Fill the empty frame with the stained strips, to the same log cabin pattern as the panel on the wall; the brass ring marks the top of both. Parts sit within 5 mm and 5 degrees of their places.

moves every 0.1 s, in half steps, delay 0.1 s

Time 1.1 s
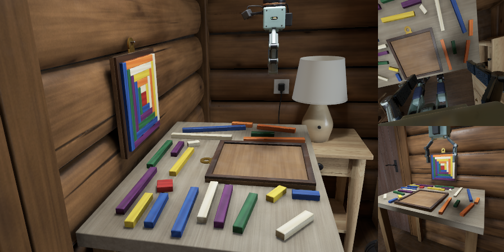C518 R562540502500600500520500598138e615418454

hold
B505502499
B516507495
B528513491
B533515490
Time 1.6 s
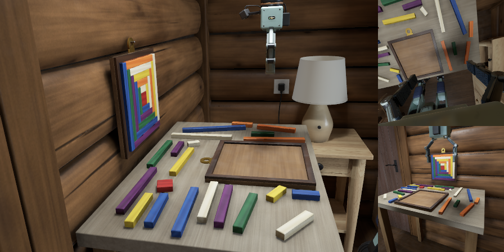C518 R559540502499600500521500598138e612418454

B526513492
B512506496
hold
hold
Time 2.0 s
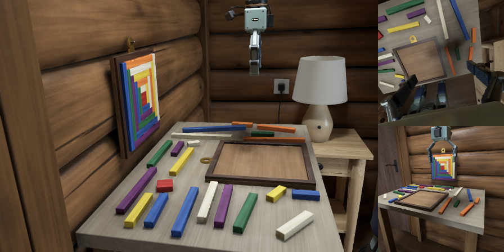C518 R550540501500600500523500597138e601418452

hold
hold
hold
hold
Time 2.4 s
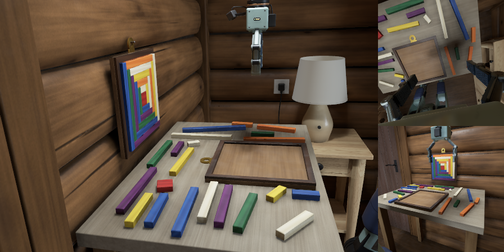C518 R551540501500600500523500597138e602418452

R490504493500506500460
R477508483500512500460
R462514470500518500460
R449520461500526500500
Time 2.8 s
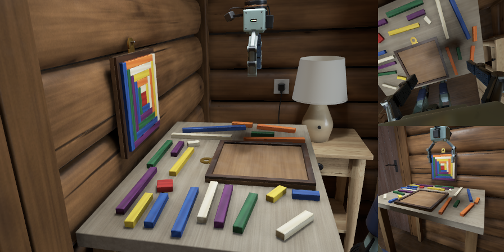C518 R548541499500600500529500596138e601418452

R437524452500532500500
R431528447500536500460
R427530442500538500460
R427530442499538502460
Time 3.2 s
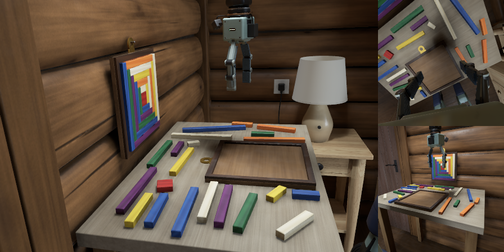C518 R534546488500600500552500586102e592422449

R426530444499538502460
R428530445500538500460
R429530443502538501466
R427532442501538503500
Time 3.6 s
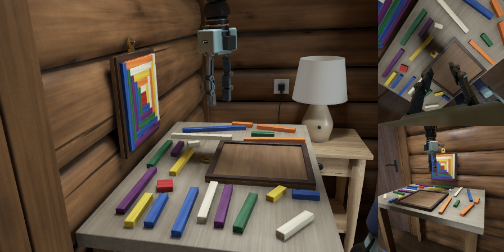C518 R516554474501600500576500564037e577430443

R427532442499538502500
R428534445500538500500
R426536444499540502500
R427536442501538503500
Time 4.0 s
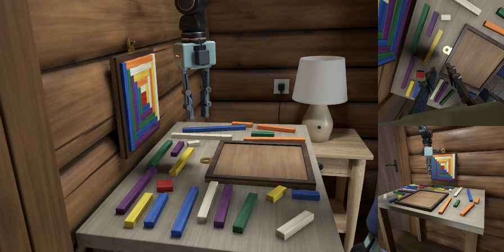C518 R502560463501600500590500543032e568437438

R427536442501538503500
R427538442500538500500
R428540445500538500500
R426544444501538503500
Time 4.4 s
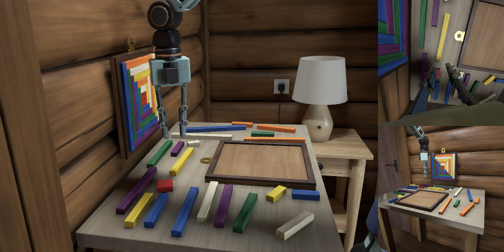C518 R486568450501600499599499516032e557449430

R426548444501538503500
R429552446499538502500
R439554453499532502500
R450552462499526502500
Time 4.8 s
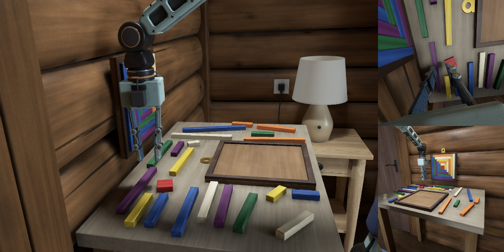C518 R470579438501600499599499487032e548468424

R469542477501516503500
R485532490501508503500
R495516497
hold
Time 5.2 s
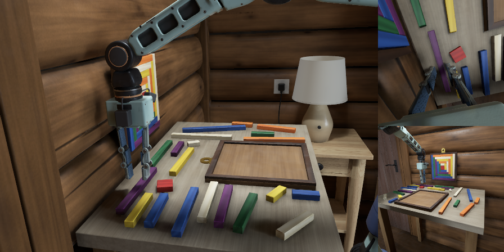C518 R465587434500600500597500477032e544482422

R499500502
hold
hold
R502510501
R502522501
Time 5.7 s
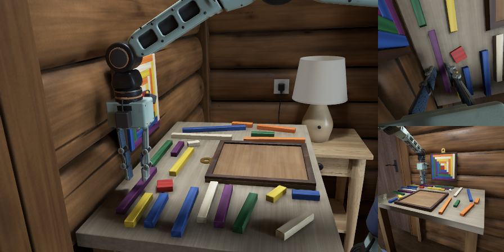C518 R465588434500600500597500477032e544483422

R502526501
R499522502
R500516500
R500510500
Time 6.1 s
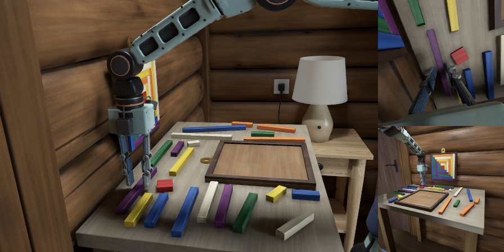C518 R465592434500600500597500477032e544486422

hold
hold
R500500500500500500482
hold
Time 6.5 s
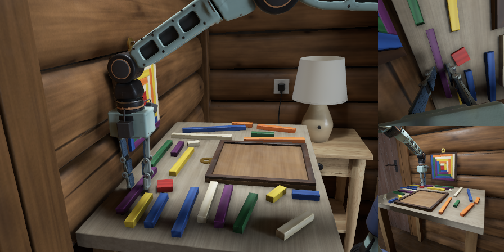C518 R465594434500600500597500477032e544487422

hold
hold
R500498500
R500486500
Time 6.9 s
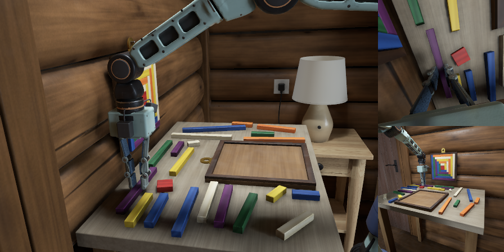C518 R465594434500600500597500477019e544487422

R504470502500500500494
R523458508
R551456514
R580468521
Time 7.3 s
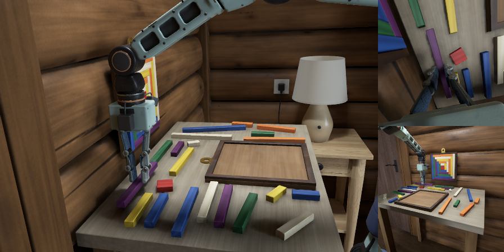C518 R467589435500600500597500477019e545480422

R599484524
R607496526
R610500528
R609502530
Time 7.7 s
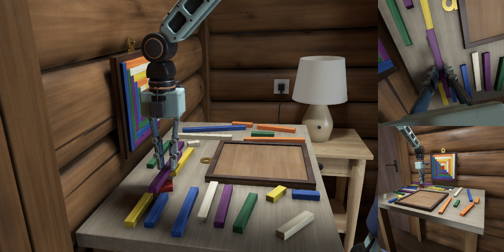C518 R486584440498600500597501477019e552458421

R607502529
R608500527
R608498527
R606500528
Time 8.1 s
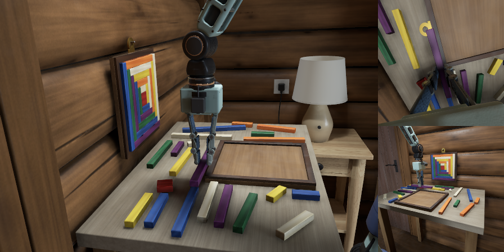C518 R509584446499600500597501477019e560445425

R606500528
R606500528
R607500529
R608500527
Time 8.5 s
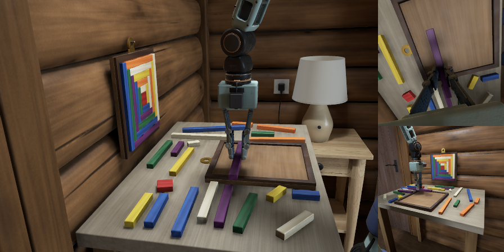C518 R532584452499600500597501477019e568436432

R606500528
R606500528
R604502527
R592504523
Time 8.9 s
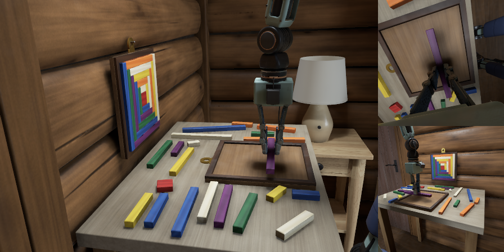C518 R556584458499600500597501477019e577430443

R578504520
R556506514
R534508509
R516506504
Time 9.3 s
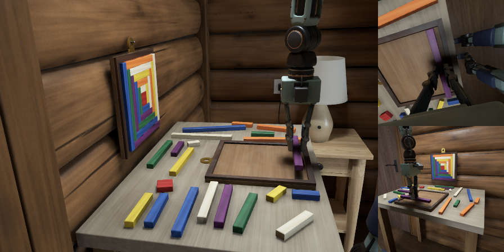C518 R573585463499600500597501477019e584428454

hold
hold
hold
R499510502
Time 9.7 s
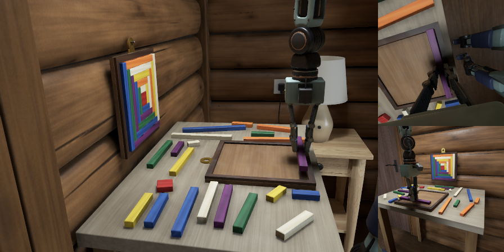C518 R575586463500600500597500477019e584429456

R499520502
R500520500499498502500
R502516501
R503510504
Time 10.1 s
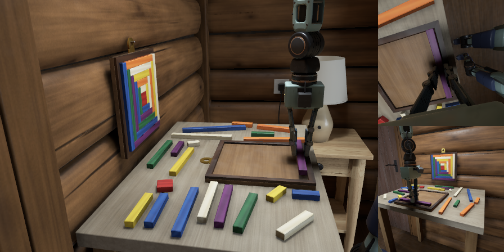C518 R574589463500600500597500477019e582432459

R504506502
hold
hold
R500500500
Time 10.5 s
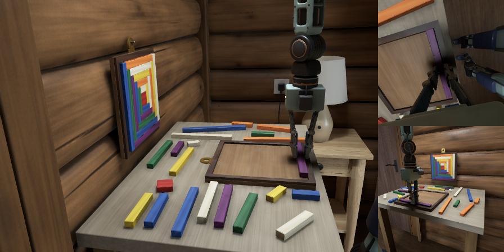C518 R575591464499600500597501478019e582433461

R500500500500500500510
R500500500500500500507
hold
hold
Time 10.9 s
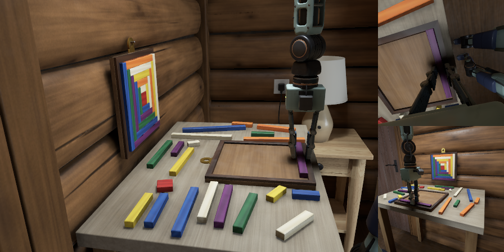C518 R575591464499600500597501477026e582433461

R499498502
R496486503500498500500
R492476507500496500500
R479476518501486498500
R463484535500476500500
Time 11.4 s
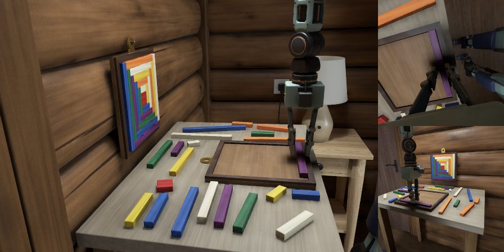C518 R574588464499600499598501479026e584431459

R450492546500468500500
R445496552500464500506
R443498551500462500500
R442500553500462500500
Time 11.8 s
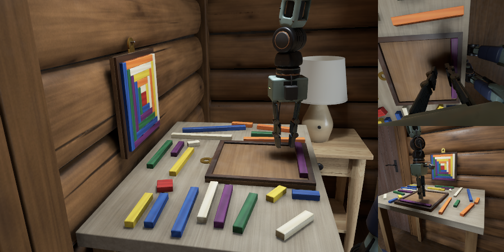C518 R564585473499600499600501501028e583431458

R441500554502462501500
R442500553502462501500
R441500554502462501500
R442502553500462500500
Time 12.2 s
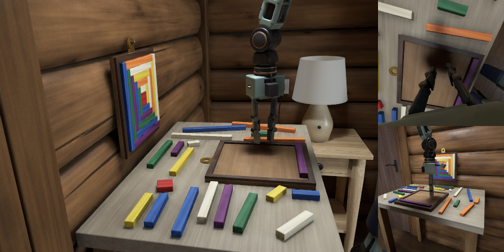C518 R552585485500600500595500530032e580436462

R442502553499462502500
R442500553501462503500e498530538
R441500554502462501500
R442500553502462501500
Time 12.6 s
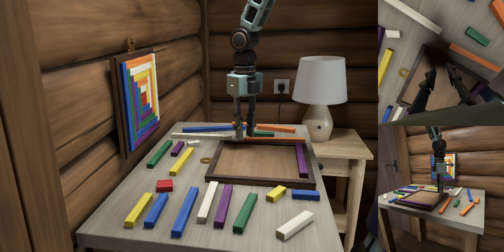C518 R539586496500600499583501556032e578442469

R442500553502462501500
R442500553499462502500
R442502553499462502500
R441502554502462501500
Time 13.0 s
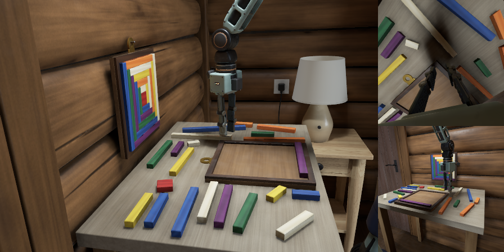C518 R526585508500600499563500577032e576451476

R442502553502464501500
R440502552501464503500
R447504547501466503500
R456506540502472501500
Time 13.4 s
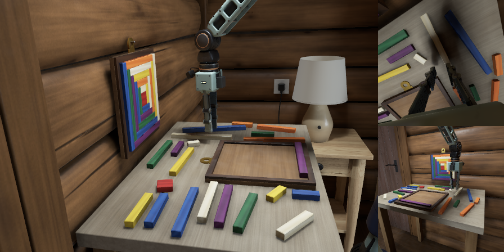C518 R513586519500600499539501592032e573464482

R469508528502480501500
R481508519502488501500
R491504509501494503500
hold
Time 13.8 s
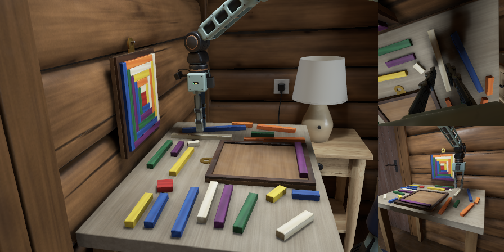C518 R506587526500600500524500597032e570475484

hold
R500512500
R498524499
R498528499
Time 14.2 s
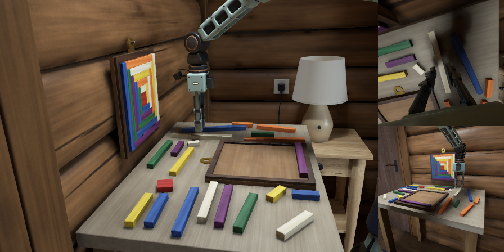C518 R506588526499600500523501597032e570475484

R500522500
R500514500
R500510500
hold
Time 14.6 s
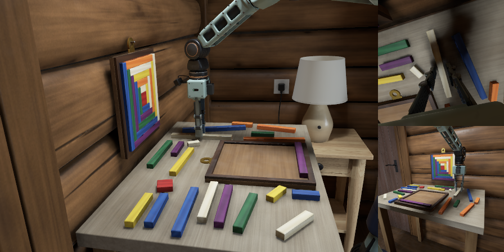C518 R506593526499600500523501597032e570479485

hold
R500500500500500500482
hold
hold
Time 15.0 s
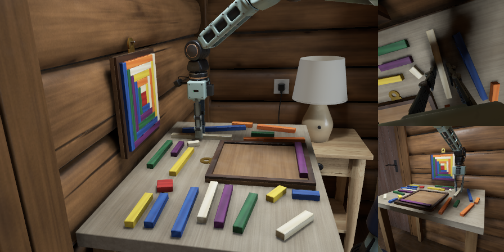C518 R506594526499600500523501597031e569479485

hold
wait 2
R500498500500500500494
R500488500
R504474497
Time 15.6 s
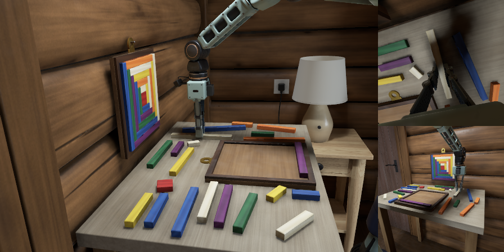C518 R506594526499600500523501597019e569479485

R515460490
R529452480
R551462464
R569478453
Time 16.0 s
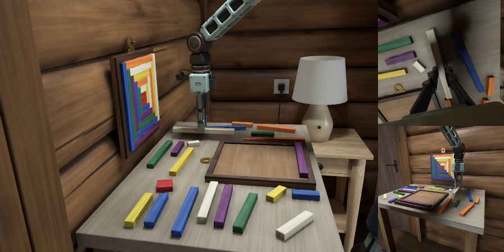C518 R509586524499600500523500597019e572469484

R574490447
R577496446
R580500445
R578500444
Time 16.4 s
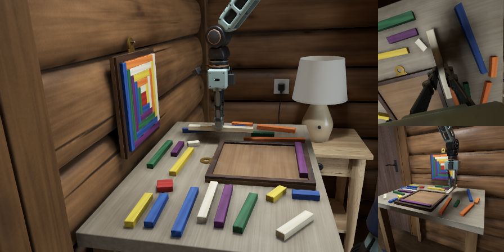C518 R527583512498600500523500597019e581449479

R576500444e530456487
R575502445
R570504451
R556504460
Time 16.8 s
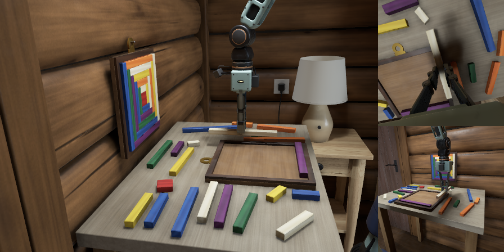C518 R543584500498600500523500597019e587440476

R540506472
R526508482499498497500
hold
hold
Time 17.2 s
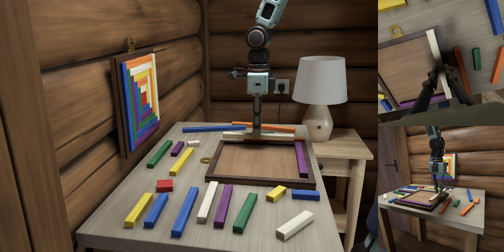C518 R551585495499600500522500597019e588438474

R500500500
hold
R500502500
R498512499
R497522501
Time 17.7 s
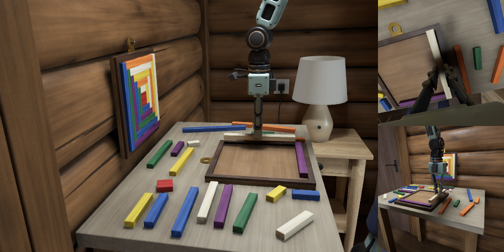C518 R551585494500600500522500598019e588438474

R499524502
R499520502500502500500
R502512501
R504506502
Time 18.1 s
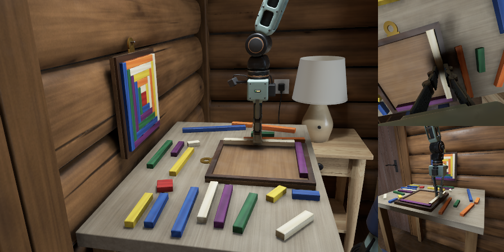C518 R551590495500600500523500597019e585442476

R502502501
hold
hold
R500500500500500500510
R500500500500500500507
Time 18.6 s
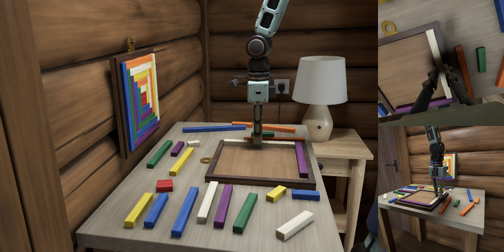C518 R551591495500600500523500597019e585442476

hold
hold
R500498500
R498488499500498500500
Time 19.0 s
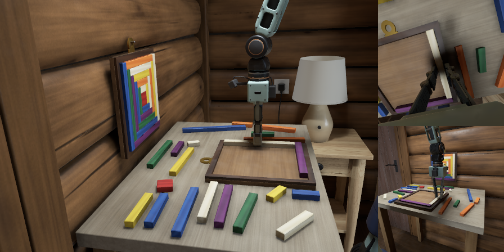C518 R551591495500600500523500597026e585442476

R495476493500496500500
R484476475500488500500
R472482455500478500500
R463490441500470500500
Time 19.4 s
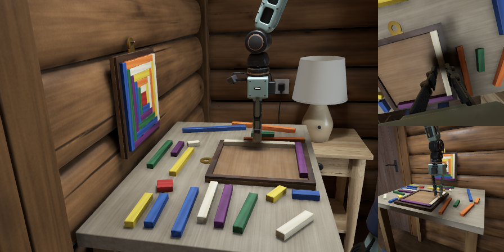C518 R549587492500600500519500598026e586439474

R460496435500466500506
R458498431500464500500
R456500430500464500500
R457500433500464500500
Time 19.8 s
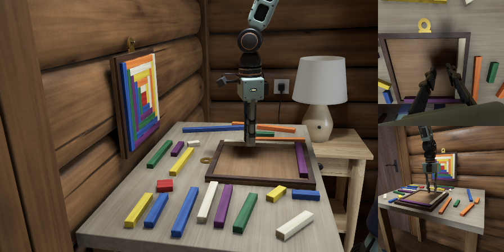C518 R541585479500600500494500600032e581438467

R457500433500464500500
R456500430500464500500
R457500433500464500500
R458500431497466501500
